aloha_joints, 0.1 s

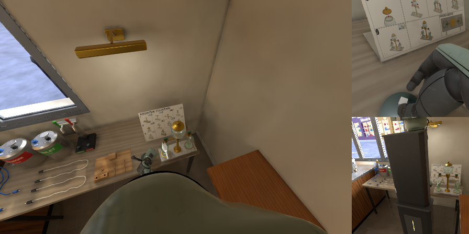R joints -18 -4 79 -37 -42 101, 565 90 53, 37 33 -87, 62 -79 -4, 15, tips 19 32 149, 20 80 150, 8 52 90, -13 48 79. Torso joints 826. Base. Head -18 50. Camera 103 -24 1042, 61 -20 -77, -31 -95 0
[-0.314, -0.073, 1.380, -0.641, -0.741, 1.762, 0.13, 0.019, 0.032, 0.149, 0.020, 0.080, 0.150, 0.008, 0.052, 0.090, -0.013, 0.048, 0.079, 0.826, 0.000, 0.000, 0.000, -0.316, 0.872]

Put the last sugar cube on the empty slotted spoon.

[-0.307, -0.051, 1.312, -0.657, -0.689, 1.781, 0.13, 0.019, 0.032, 0.149, 0.020, 0.080, 0.150, 0.008, 0.053, 0.089, -0.013, 0.048, 0.079, 0.826, 0.000, 0.000, -0.001, -0.317, 0.874]
